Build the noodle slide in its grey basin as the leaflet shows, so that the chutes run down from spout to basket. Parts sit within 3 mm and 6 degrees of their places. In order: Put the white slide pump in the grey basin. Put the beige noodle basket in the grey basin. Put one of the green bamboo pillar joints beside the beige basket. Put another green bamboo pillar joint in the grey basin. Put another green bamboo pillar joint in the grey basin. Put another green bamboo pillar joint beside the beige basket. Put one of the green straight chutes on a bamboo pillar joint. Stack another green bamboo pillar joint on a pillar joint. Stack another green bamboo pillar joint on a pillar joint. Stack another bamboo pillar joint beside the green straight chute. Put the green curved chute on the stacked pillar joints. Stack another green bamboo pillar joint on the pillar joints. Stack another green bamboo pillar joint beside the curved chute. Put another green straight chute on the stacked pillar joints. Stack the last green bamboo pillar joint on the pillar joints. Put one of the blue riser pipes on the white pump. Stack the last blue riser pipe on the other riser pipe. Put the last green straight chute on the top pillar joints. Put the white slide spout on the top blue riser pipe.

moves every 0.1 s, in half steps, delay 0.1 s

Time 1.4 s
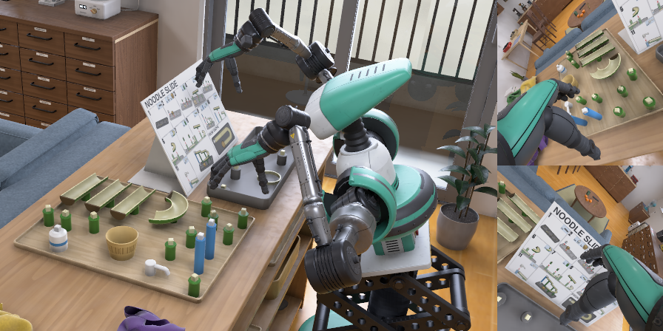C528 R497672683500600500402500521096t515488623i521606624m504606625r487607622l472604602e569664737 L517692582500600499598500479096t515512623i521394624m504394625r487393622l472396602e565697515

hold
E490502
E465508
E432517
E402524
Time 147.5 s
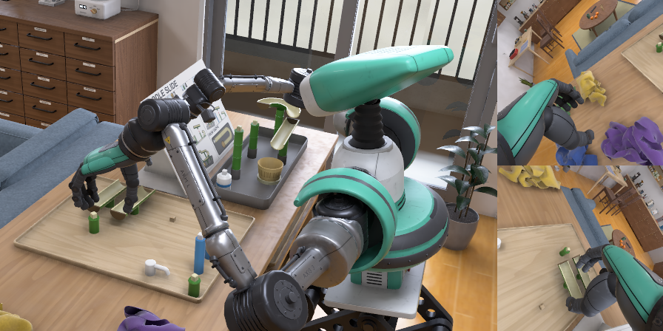C528 R467691602498600509403500475054t515512624i524581625m506581625r490541566l479539559e554660660 L458651486500600501595500468050t515486624i521421626m504420625r488420622l473418609e525657431

hold
hold
hold
hold
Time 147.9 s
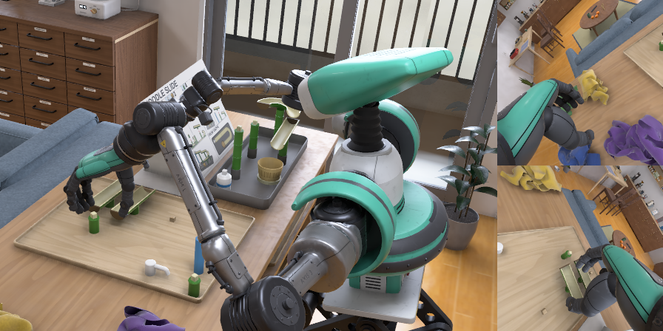C528 R467691601498600509403500475054t515512624i524581625m506581625r490541566l479539559e554660659 L457651485500600500595500468050t515486624i521421626m504420625r488420622l473418609e524657430

hold
hold
hold
hold
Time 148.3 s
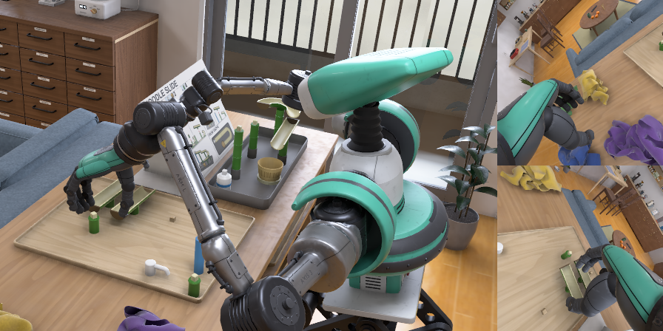C528 R467691601498600509403500475054t515512624i524581625m506581625r490541566l479539559e554660659 L457651485500600500595500468050t515486624i521421626m504420625r488420622l473418609e524657430

R476518496502500501500
R451538491506500502500
R429556487509500501500
R417564484511500502500
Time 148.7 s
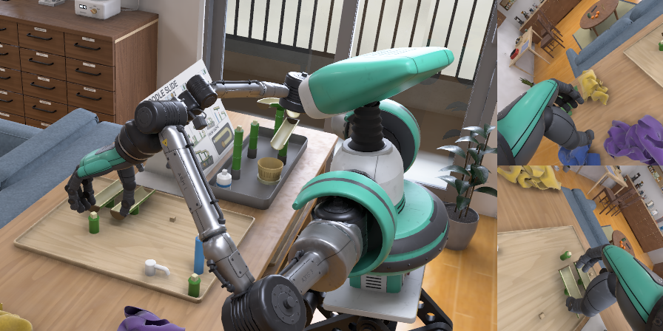C528 R462695600498599511403500475054t515512624i524581625m506581625r490541566l479539559e550661657 L457651485500600500595500468050t515486624i521421626m504420625r488420622l473418609e524657430

R413570483511500505500
R412568485511500505500
R412570485511500505500e446518429
R415568484511500505500
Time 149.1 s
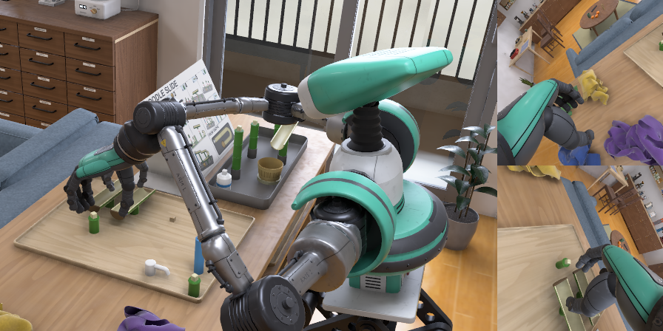C528 R444709597497598518403501475054t515512624i524581625m506581625r490541566l479539559e538666645 L457651485500600500595500468050t515486624i521421626m504420625r488420622l473418609e524657430

R427558488508500506500
R444546490507500504500
R467524495
R489508498502500504500
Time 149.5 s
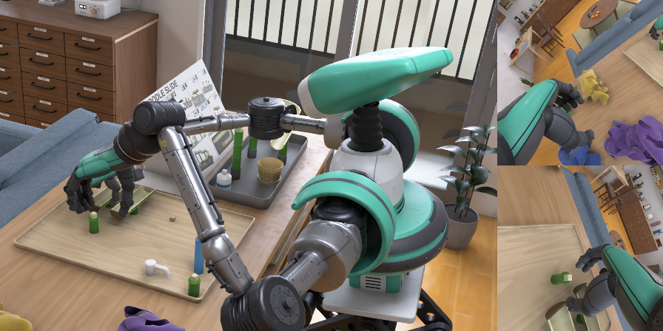C528 R428722595495597524403501475054t515512624i524581625m506581625r490541566l479539559e529670629 L457651485500600500595500468050t515486624i521421626m504420625r488420622l473418609e524657430

hold
hold
hold
hold
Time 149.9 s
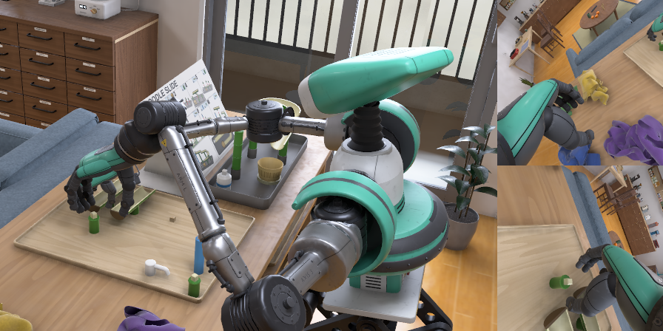C528 R427723595494597525403500475054t515512624i524581625m506581625r490541566l479539559e529670628 L457651485500600500595500468050t515486624i521421626m504420625r488420622l473418609e524657430

R498498499
R498498496
hold
hold
hold
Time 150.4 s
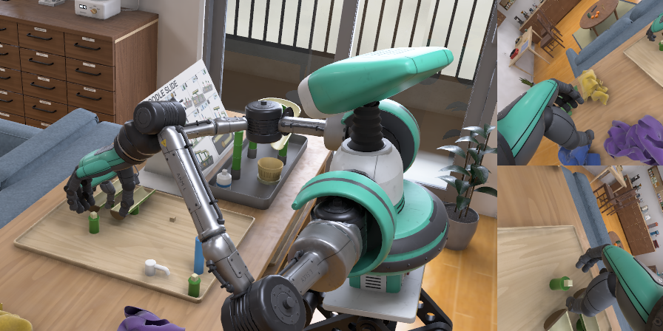C528 R426723594493597525403500475054t515512624i524581625m506581625r490541566l479539559e529670627 L457651485500600500595500468050t515486624i521421626m504420625r488420622l473418609e524657430

R501514503500502500500t500506500i500495500m500495500
R499528504
R499542502498502499500m500495500
R500546500t500504500i500496500m500495500
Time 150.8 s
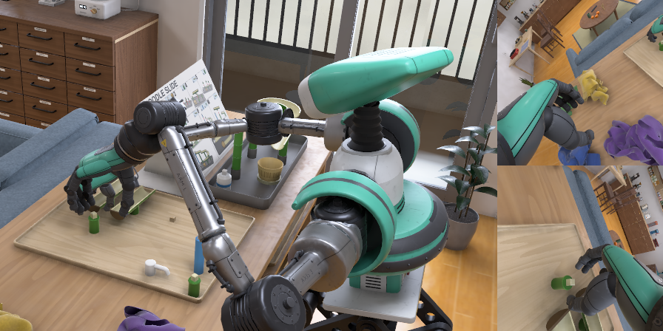C528 R426725595494597525403500476047t515516624i524577625m506578625r490541566l479539559e529672627 L457651485500600500595500468050t515486624i521421626m504420625r488420622l473418609e524657430

R500542500i500496500m500495500
R500532500t500503500i500496500m500495500
R500518500t500503500i500496500m500495500
Rt500503500i500496500m500495500
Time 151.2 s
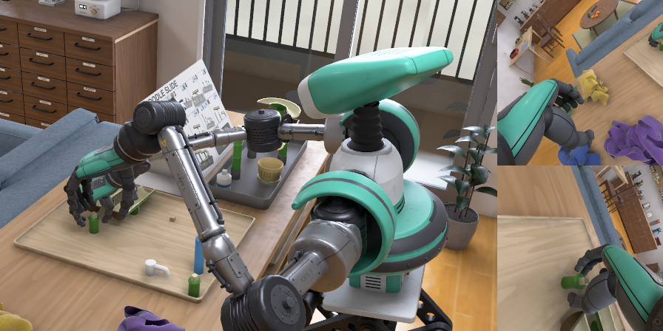C528 R426735595494597524403500477037t515520624i524572625m506571625r490541566l479539559e529676625 L457651485500600500595500468050t515486624i521421626m504420625r488420622l473418609e524657430

Rt500503500i500496500m500495500
Rt500503500i500496500m500495500
Rt500503500i500496500m500495500
Rt500503500i500496500m500495500
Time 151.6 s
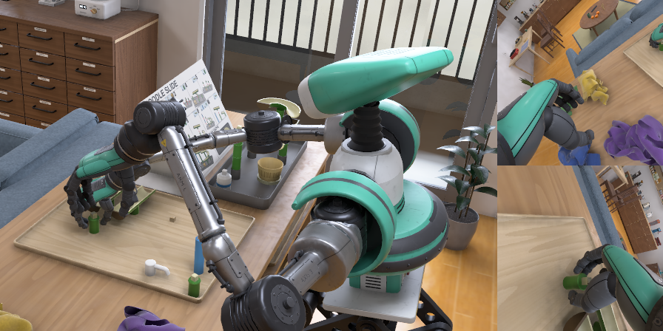C528 R426735595494597524403500477028t515523624i524567625m506565625r490541566l479539559e529676625 L457651485500600500595500468050t515486624i521421626m504420625r488420622l473418609e524657430

R502498501t500503500i500496500m500495500
Rt500504500i500496500m500495500
Rt500499500i500496500m500501500
Rt500501500i500501500m500499499
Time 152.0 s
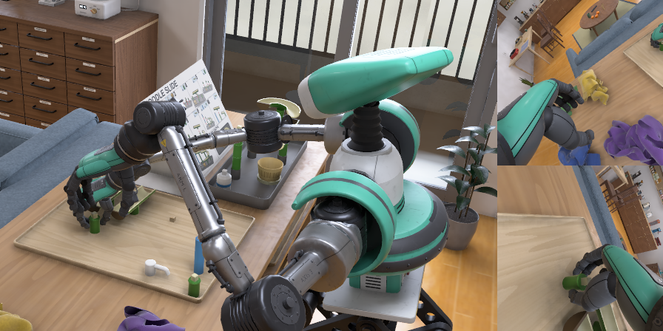C528 R426735595494597524403500477022t515525624i524563625m506561626r490541566l479539559e529676625 L457651485500600500595500468050t515486624i521421626m504420625r488420622l473418609e524657430

Rt501508498i500498499m500496498r500500499
Rt501515496i499496498m500493497r500500497l500501498
R503482499t501511498i499496499m500495498l501500497
R503452499t501511498i499495499m499494498r500500497l501501497e498474511
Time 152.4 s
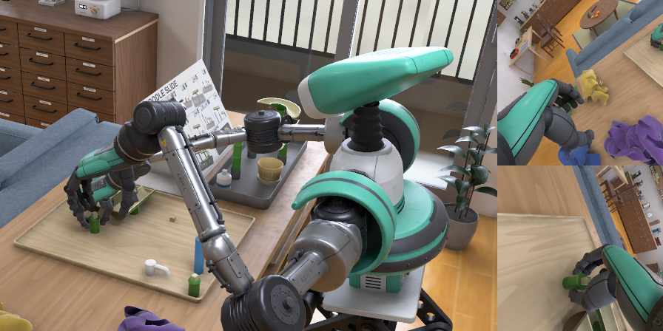C528 R426735595494597524403500477020t515527624i524563625m507560625r490541564l479539558e529676626 L457651485500600500595500468050t515486624i521421626m504420625r488420622l473418609e524657430

R500420500r500500497l501501498e497458512
R500398500i499494498l500500498
R502388504t500512497r500500497l500500498
R509386511t500513497i499494498m500493497l500500498
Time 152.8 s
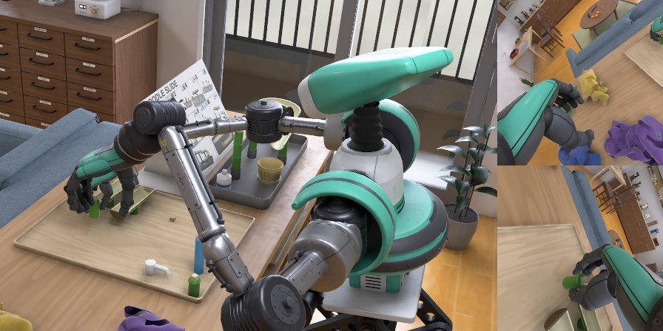C528 R426717595494597524403500477020t516526624i523563625m506560625r490540561l479540555e529667628 L457651485500600500595500468050t515486624i521421626m504420625r488420622l473418609e524657430

R526400529500498500500t500514496i499493498r500501497l500501498
R547424555500494500500t501516496m500492497l500501498e536468569
R562454577500492500500i499492498r500501497e554482589
R571480588501490498500l500501499e566496592
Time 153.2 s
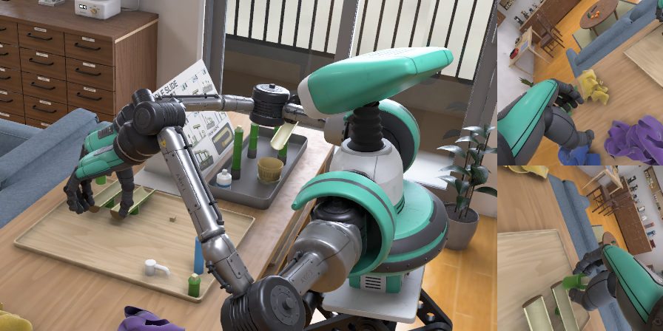C528 R432699601493597525403499475019t515527624i523563625m506560625r490541558l479540553e533661637 L457651484500600500595500468050t515486624i521421626m504420625r488420622l473418609e524657430

R575496590499490497500r500501498l500501499e577506587
R575498590499490497500
R578498590499490497500
R578500590501490498500
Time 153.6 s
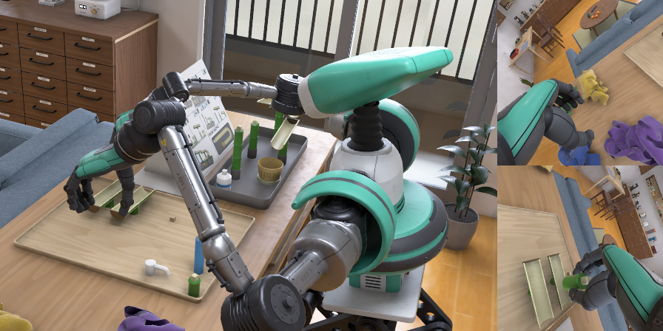C528 R449696622491597524406500467019t515527624i524563625m506560625r490542556l478542551e553661659 L457651485500600500595500468050t515486624i521421626m504420625r488420622l473418609e525657430

R576500591501490498500
R576500591499488497500
R576502591499488497500e594498538
R576500591500490500500
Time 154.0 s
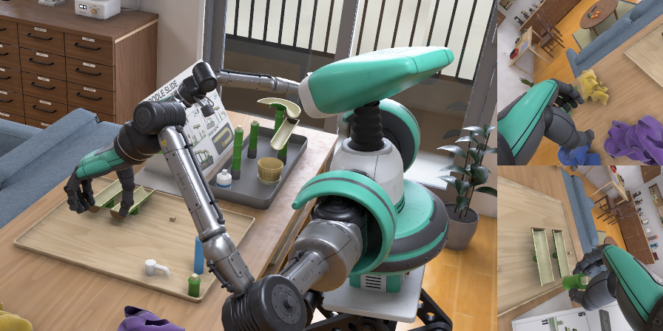C528 R465696641490597524409500459019t515527624i524563625m506560625r490542556l478542551e573662668 L457651485500600500595500468050t515486624i521421626m504420625r488420622l473418609e524657430

R576498591500490500500
R576498591499490497500
R578500590499490497500
R576500591501490498500
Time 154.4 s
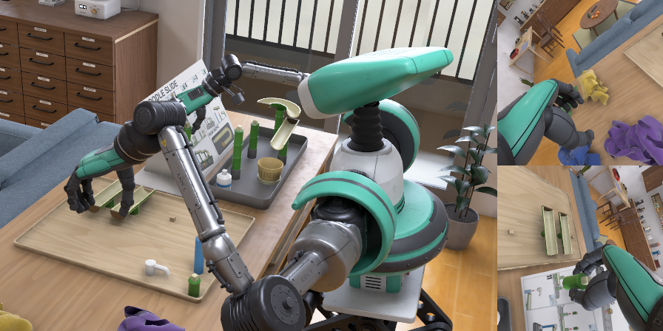C528 R481696660488597523412500453019t515527624i524563625m506560625r490542556l478542551e592662672 L457651485500600500595500468050t515486624i521421626m504420625r488420622l473418609e524657430

R575498590501490498500
R576498588499490497500
R578498590498490499500
R578498590500490500500
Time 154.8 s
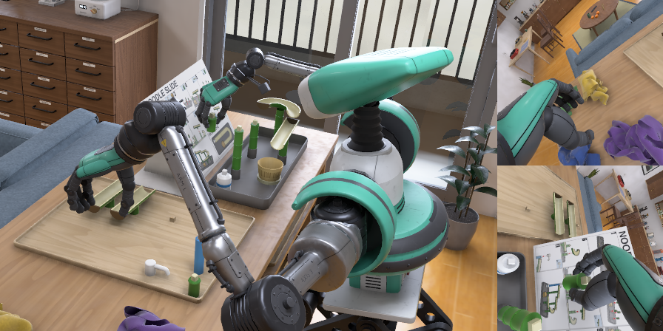C528 R495695676486597522415500447019t515527624i524563625m506560625r490542556l478542551e603661672 L457651485500600500595500468050t515486624i521421626m504420625r488420622l473418609e524657430

R576498588501490498500t500515495r499501500
R574498587501490498500
R575498590501490498500
R576498588501490498500
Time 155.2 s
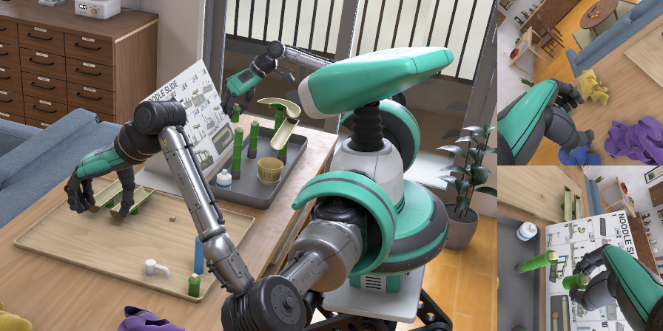C528 R514695697484597521420500440019t515527624i524563625m506560625r490543556l478542551e614660670 L457651485500600500595500468050t515486624i521421626m504420625r488420622l473418609e524657430

R570498580500492500500
R557498566500492500500
R538500544
R516500520
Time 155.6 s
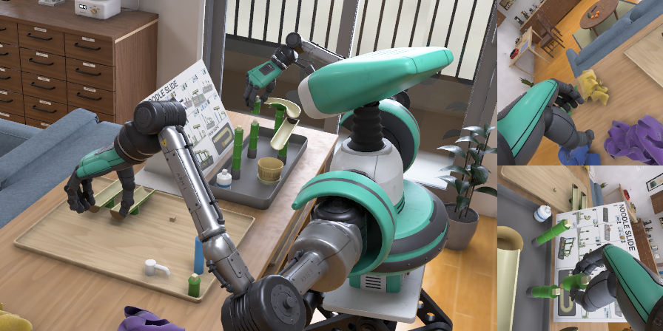C528 R527694713482596519424499435019t515527623i524562625m506560625r489543556l478542551e614659670 L457651485500600500595500468050t515486624i521421626m504420625r488420622l473418609e524657430

hold
R498498499501500498500
hold
hold
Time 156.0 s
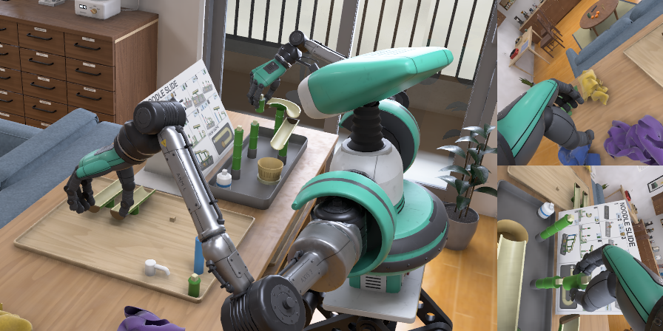C528 R528694715483597520424500435019t515527623i524562625m506560625r489543556l478542551e614659670 L457651485500600500595500468050t515486624i521421626m504420625r488420622l473418609e524657430

R496518499496494502500
R488536499492490504500
R490542501493492503500
R494536501496496502500
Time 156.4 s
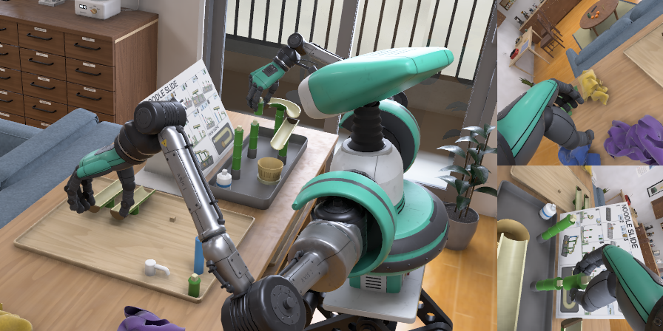C528 R526699714480597516427496431019t515527623i524562625m506560625r489543556l478542551e611661670 L457651485500600500595500468050t515486624i521421626m504420625r488420622l473418609e524657430

R500530500497498501500
R501526498
R501516498
R500506500
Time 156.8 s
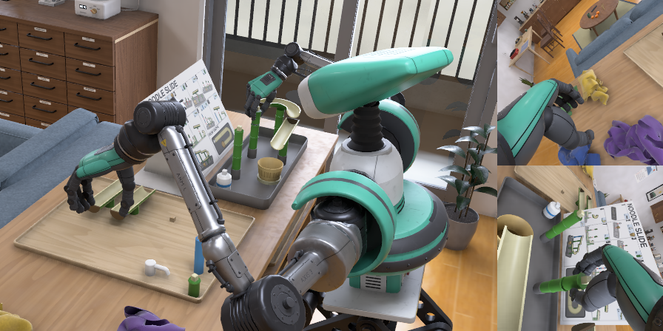C528 R526706714480597514428495430019t515527623i524562625m506560625r489543556l478542551e611661670 L457651485500600500595500468050t515486624i521421626m504420625r488420622l473418609e524657430

hold
hold
R502500501t500511498i499494498m500494497
R500498500t500504499i500498499m500498499
Rt500499500i500501500m500501500
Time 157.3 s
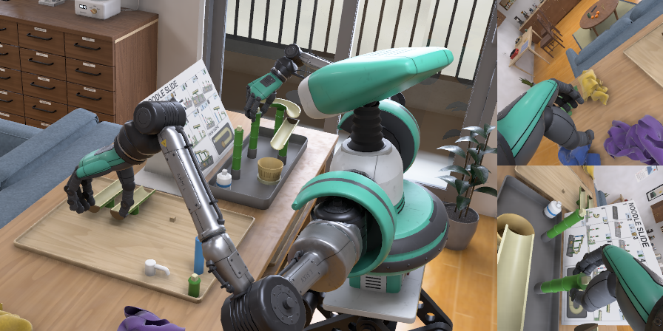C528 R526706714480597514428495431020t514526624i524562625m506560625r489543556l478542551e611661670 L457651485500600500595500468050t515486624i521421626m504420625r488420622l473418609e524657430

R500498500t500499500i500502500
Rt500499500i500502500m500502500
R500496500t500498500i500503500m500502500
R500496500t500495500i500507500m500508500r500499501l500499501
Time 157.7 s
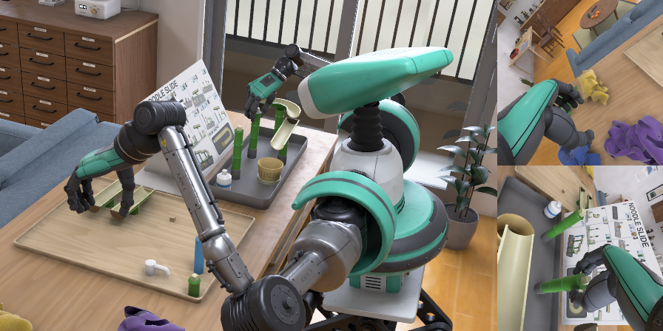C528 R526706714480597514428495430024t514525624i524565625m506562625r489543556l478542551e611661670 L457651485500600500595500468050t515486624i521421626m504420625r488420622l473418609e524657430

R500492500t500489500i500512500m500515500r500500503l500500503
R500470500t501485501i500516500m500519500r500499504l500499503
R498444496t501482501i500517500m500519500r501497504l501498506
R488426478500506500500t500488500i500512500m500513500r501497504
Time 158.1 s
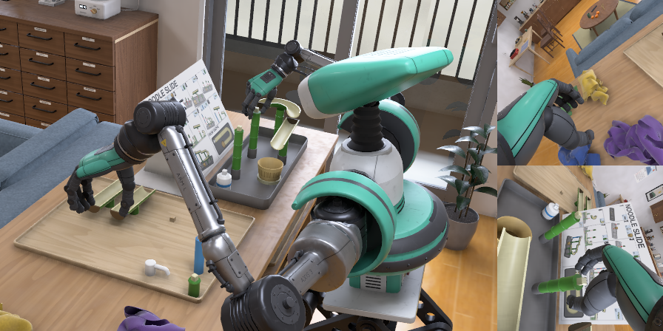C528 R526699714480597514428495431058t515509625i524582625m506582626r490541560l478540555e610661671 L457651485500600500595500468050t515486624i521421626m504420625r488420622l473418609e524657430

R475424455499512497500t500495500r500498504l500500503
R461448429498518496500l500500502
R448480408495524497500t500501500i500501500r500500502
R443498398495526497500
